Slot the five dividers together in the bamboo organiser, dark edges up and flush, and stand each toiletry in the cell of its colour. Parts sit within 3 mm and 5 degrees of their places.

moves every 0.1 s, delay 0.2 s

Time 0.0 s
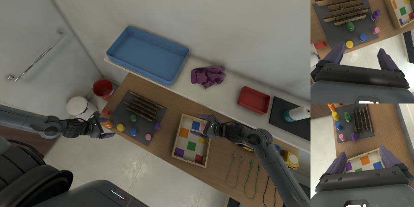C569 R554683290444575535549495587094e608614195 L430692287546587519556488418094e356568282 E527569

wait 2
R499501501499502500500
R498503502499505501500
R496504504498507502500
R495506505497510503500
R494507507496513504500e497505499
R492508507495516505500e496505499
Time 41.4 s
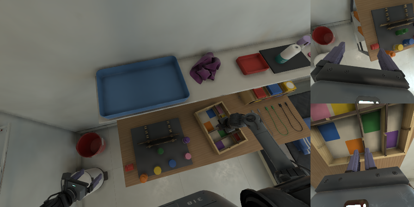C568 R611729293500600501536501407018e623628225 L416689228520587546597488479094e366566174 E483569

R439497482499503500500
R440498482500503500500
R440498482500503501500e476513487
R441498482e474513489
R440498483500502500500e476511492
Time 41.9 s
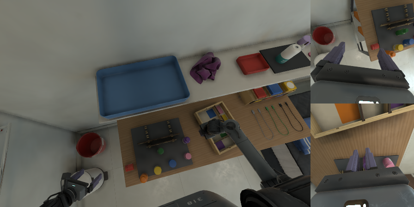C568 R578727283500600500531500405021e613635217 L416689228520587546597489479094e366565174 E483569

R440499483500503500500e479510496
R440500482500503500500e481509500
R441499483500502500500
R441500482500502500500
R441502483500503501500
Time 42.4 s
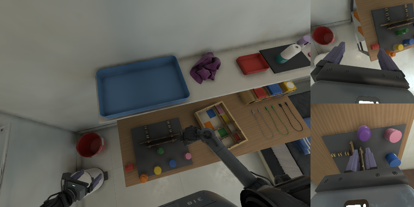C568 R544726274500600500527500404021e600641214 L416689228520587546597489479094e366566174 E483569

R442505482500503501500
R452510485500502500500
R467517490
R483517495
hold
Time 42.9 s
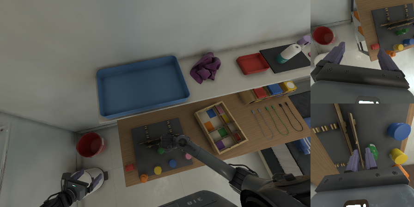C568 R517729266500600500523500403021e589646223 L416689228520587546597489479094e366566174 E483569

hold
R500500500
hold
R499505504
R499513509500501500500
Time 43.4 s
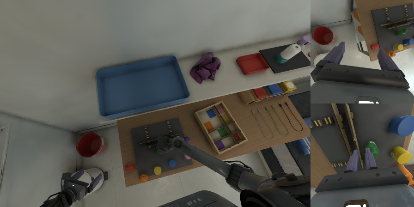C568 R512733264500600500523500403021e587647227 L416689228520587546597488479094e366566174 E483569

R498521512
R498526512
R499526509
R500523504
R500516500
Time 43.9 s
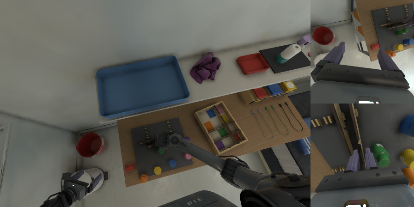C568 R511743270500600500522500402021e583647232 L416689228520587546597489479094e366566174 E483569

R500507499
hold
hold
R500500500500500500479
hold
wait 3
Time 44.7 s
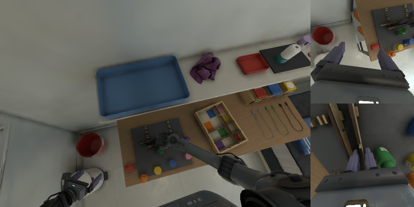C568 R511749270500600500522500402021e580648235 L416689228520587546597488479094e366566174 E483569

hold
hold
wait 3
R500487500501500500500
R500473500503500501500
R501459499507500502500
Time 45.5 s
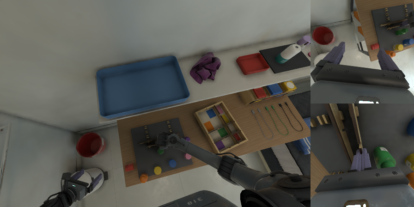C568 R511749270500600500522500402004e580648235 L416689228520587546597488479094e366566174 E483569

R503448498512501503500
R511445497513507502500
R522451497511514502500
R537467499506526501500
R552482501501536500500 L500500500
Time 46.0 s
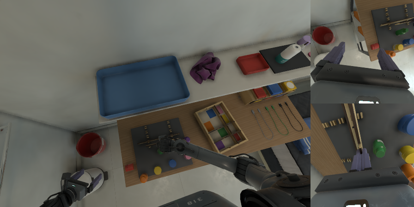C568 R512728269497599514520514403004e597643235 L416689228520587546597488479094e366566174 E483569

R557493502498541500500
R558499503498542501500
R557501506498542501500
R558502509497542501500
R557503513498542502500
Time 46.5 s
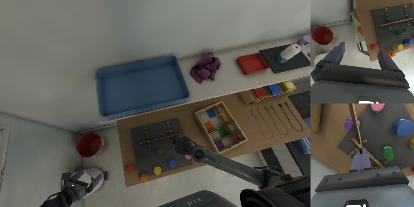C568 R540715270507598517455518413004e613636220 L416689228520587546597488479094e366566174 E483569

R555505516499542502500
R554506522499542502500
R552507526499543503500
R549508530499542503500
R546510534500541503500
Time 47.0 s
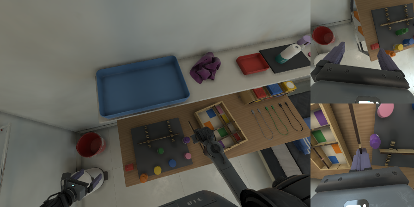C568 R571717277512599504405512472004e587638191 L416689228520587546597488479094e366566174 E483569

R543510539501540503500
R540511541501538503500
R539511544502537503500
R539511545502537502500
R538514544502537502500
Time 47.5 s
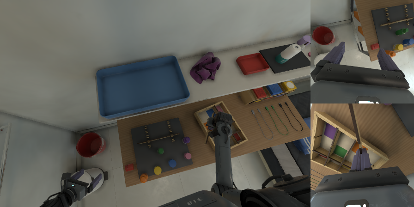C568 R595722293506600497409506540004e567648213 L416689228520587546597489479094e366566174 E483569

R536516542503534501500
R525519532503525501500
R514521520502515500500
R505514509501507500500
hold
